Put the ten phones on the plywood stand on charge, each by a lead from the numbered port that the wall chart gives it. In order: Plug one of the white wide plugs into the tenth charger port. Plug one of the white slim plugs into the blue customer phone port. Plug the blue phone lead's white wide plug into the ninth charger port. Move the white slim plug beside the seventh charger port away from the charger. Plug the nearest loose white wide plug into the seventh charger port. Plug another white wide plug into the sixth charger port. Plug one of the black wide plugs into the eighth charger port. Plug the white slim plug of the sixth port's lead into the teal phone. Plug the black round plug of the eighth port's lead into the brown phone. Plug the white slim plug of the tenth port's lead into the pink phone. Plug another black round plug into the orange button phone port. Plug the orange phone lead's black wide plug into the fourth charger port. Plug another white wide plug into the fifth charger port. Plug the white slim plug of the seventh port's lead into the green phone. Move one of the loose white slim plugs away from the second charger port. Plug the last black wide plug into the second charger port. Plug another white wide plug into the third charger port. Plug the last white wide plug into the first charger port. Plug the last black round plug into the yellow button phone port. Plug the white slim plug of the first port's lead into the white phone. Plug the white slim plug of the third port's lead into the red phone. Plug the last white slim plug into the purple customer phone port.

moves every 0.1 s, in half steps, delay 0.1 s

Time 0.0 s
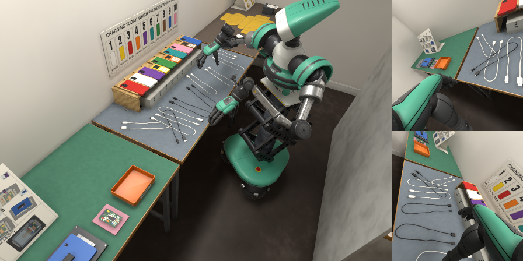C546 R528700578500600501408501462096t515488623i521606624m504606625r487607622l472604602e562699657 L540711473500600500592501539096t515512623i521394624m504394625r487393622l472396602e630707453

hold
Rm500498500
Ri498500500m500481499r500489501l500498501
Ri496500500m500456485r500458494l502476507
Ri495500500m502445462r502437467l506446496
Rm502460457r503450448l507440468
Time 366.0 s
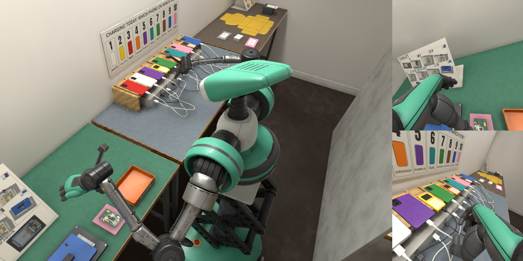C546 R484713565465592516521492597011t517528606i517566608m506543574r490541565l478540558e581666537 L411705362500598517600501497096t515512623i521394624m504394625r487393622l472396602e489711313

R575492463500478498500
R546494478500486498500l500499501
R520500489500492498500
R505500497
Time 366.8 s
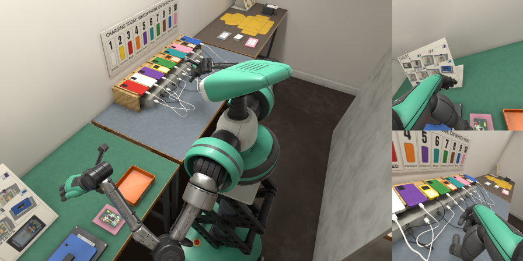C546 R501711556463593509504492600011t517528606i517566608m506543574r490540566l478539560e603673530 L410706362500598517600500497096t515512623i521394624m504394625r487393622l472396602e489711313

R503498512500502500500
R504498526500506500500
R499504546498512500500
R487508565496516501500
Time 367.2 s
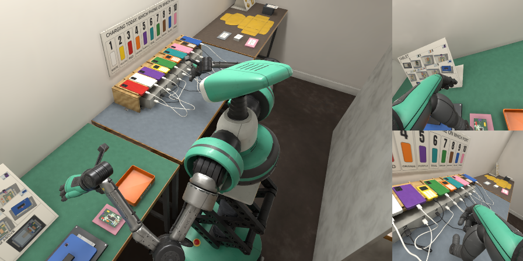C546 R501711558463593509506492600011t517528606i517566608m506543574r490540566l478539560e603673530 L411706362500598517600501497096t515512623i521394624m504394625r487393622l472396602e489711313

R472516585496522501500
R459522599497526503500
R448528604497526503500
R441530603497526503500e399474525
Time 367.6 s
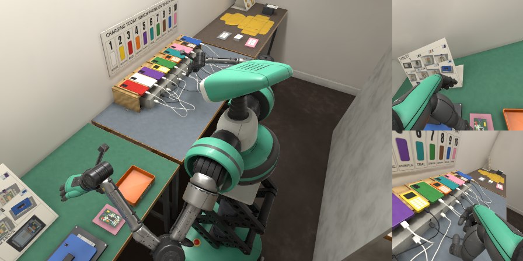C546 R496714576464593512522496598011t517528606i517566608m506543574r490540566l478539560e593670534 L411705362500598517600501497096t515512623i521394624m504394625r487393622l472396602e489711313

R442530599499526502500e395478516
R447522592500524502500
R456522573499518502500
R466514556499512504500
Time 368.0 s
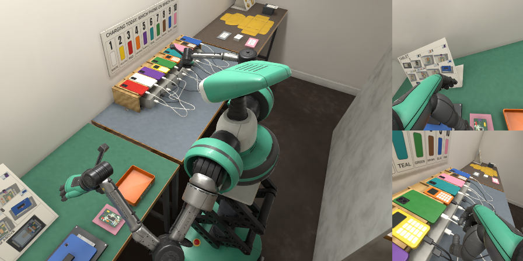C546 R484721597466593516539499592011t517528606i517566608m506543574r490540566l478539560e571666538 L410706362500599517600501497096t515512623i521394624m504394625r487393622l472396602e488712313

R480508536500506502500
R488504519502504500500
R494502510
R499500502
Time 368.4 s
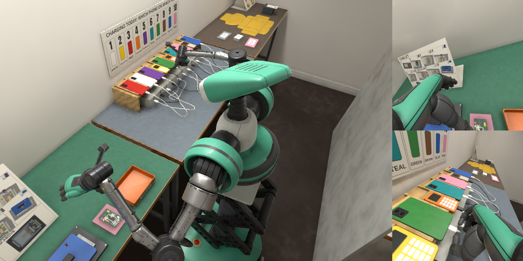C546 R479723606465592517545500590011t517528606i517566608m506543574r490540566l478539560e560667537 L411705362500599517600501497096t515512623i521394624m504394625r487393622l472396602e488711313

hold
hold
R500504502
R500508506t501502499i501497499m500500499l501500499
